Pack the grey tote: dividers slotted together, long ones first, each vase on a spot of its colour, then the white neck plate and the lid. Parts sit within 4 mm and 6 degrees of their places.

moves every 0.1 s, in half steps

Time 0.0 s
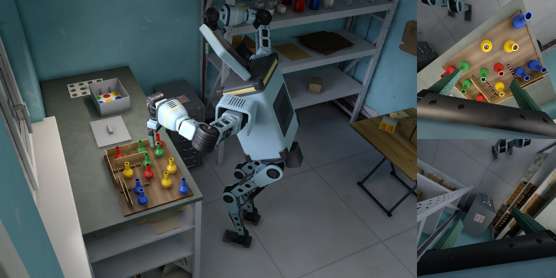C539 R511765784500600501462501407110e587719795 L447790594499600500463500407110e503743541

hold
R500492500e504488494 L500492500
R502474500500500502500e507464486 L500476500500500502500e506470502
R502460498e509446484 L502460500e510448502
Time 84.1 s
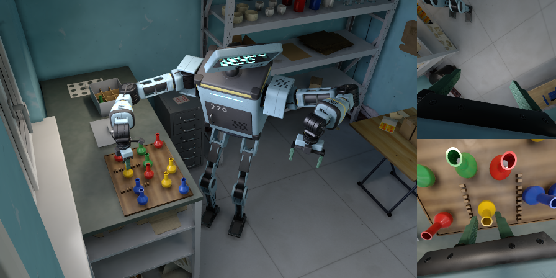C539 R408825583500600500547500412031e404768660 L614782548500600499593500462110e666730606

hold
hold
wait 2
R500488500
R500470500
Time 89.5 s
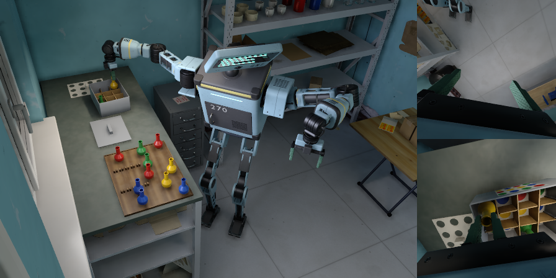C539 R355816773499600502547502412021e432760759 L614782548500600499593500462110e665730606

R500560500
R500540500
R500526500
R500518500
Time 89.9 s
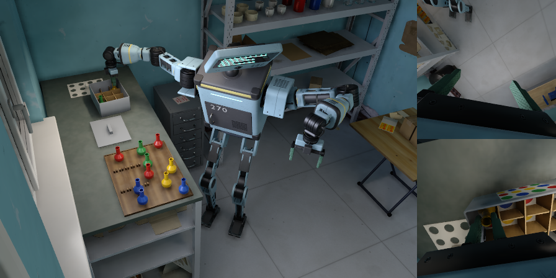C539 R355825773499600502547502412021e432765759 L614782548500600499593500462110e666730606

R500510500
hold
hold
R500508500498500498510
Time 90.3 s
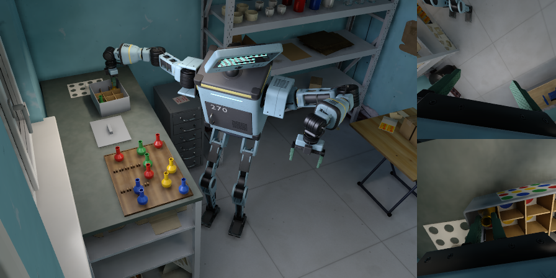C539 R355825773499600502547502412021e432765759 L614782548500600499593500462110e666730606

R500508500498500500509
R500506500500500500500
hold
R502496500
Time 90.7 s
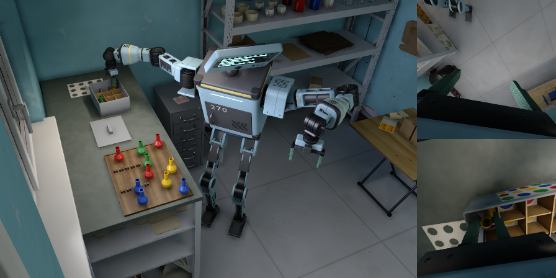C539 R355826773499600502547502412030e432765759 L614782548500600499593500462110e666730606

R500486500
R500474500
R506458490
R511448475
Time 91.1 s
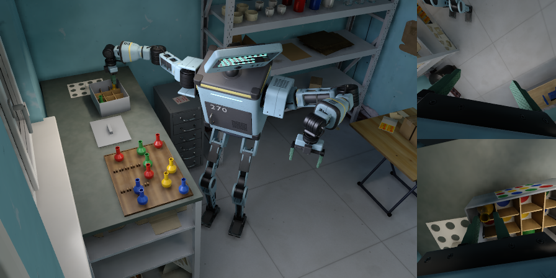C539 R356820772499600502547502412030e433763760 L614782548500600499593500462110e666730606

R524464447
R534486418
R540498404e533508520
R541500400
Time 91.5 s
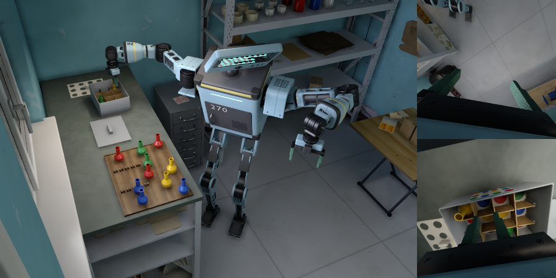C539 R363815754499600502547502412030e440761764 L614782548500600499593500462110e665730606

R541500398
R543500396498500498503
R543500396
R541500398e494506496
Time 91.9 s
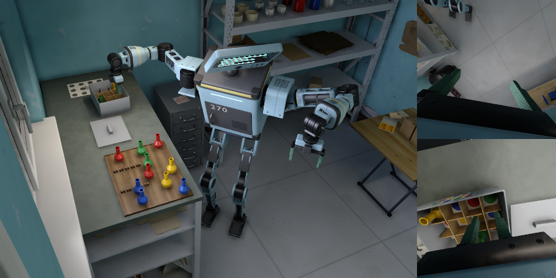C539 R371815734499600501547502412033e442761765 L614782548500600499593500462110e665730606

R541502398e484508491
R541502396e477504487
R541500396e471502483
R543500398e465502478
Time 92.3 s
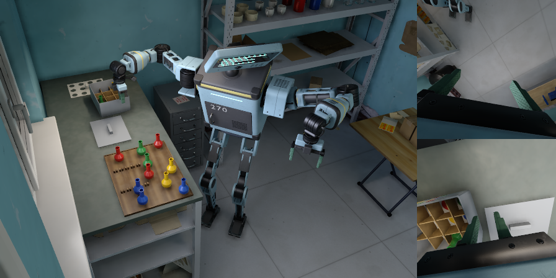C539 R382815709499600501547502412033e438762763 L614782548500600499593500462110e665730606

R541500398e459500472
R541500398e452500466
R541498398e448500460
R541500398500500500503e444498455
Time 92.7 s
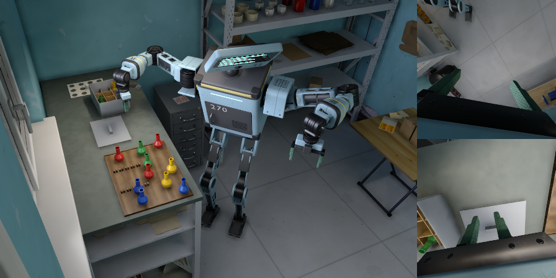C539 R391815687499600501547501412033e428762756 L614782548500600499593500462110e666729606

R541502398e439498443
R541498398e439498437
R543498400e439498427
R541498398e440496421
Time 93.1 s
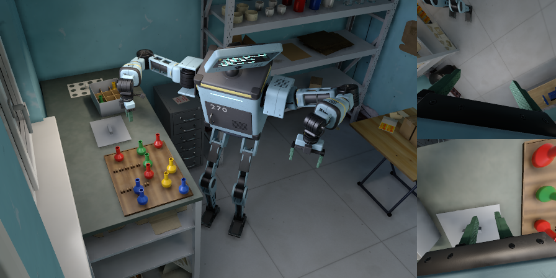C539 R400815665499600501547501412036e415762742 L614782548500600499593500462110e666730606

R541500398
R543502398
R541498398
R541500398
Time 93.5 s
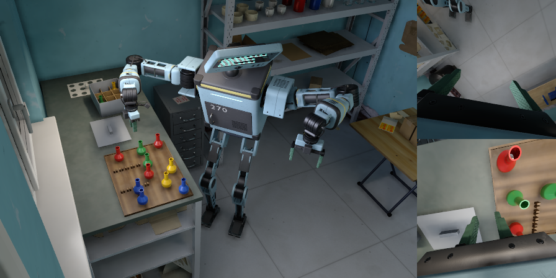C539 R409816642499600501547501412036e403761722 L614782548500600499593500462110e665730606

R543500398
R543500398
R541498398e485492391
R541498398498500500503
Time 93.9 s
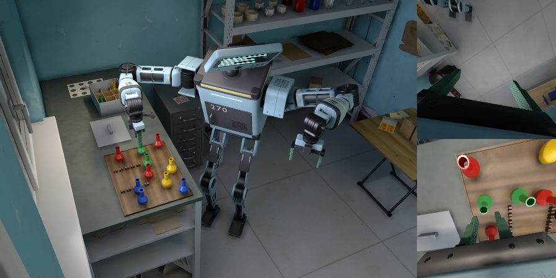C539 R417816623499600501547501412036e397760697 L614782548500600499593500462110e665730606

R541498398
R543500400
R541498398
R541500400
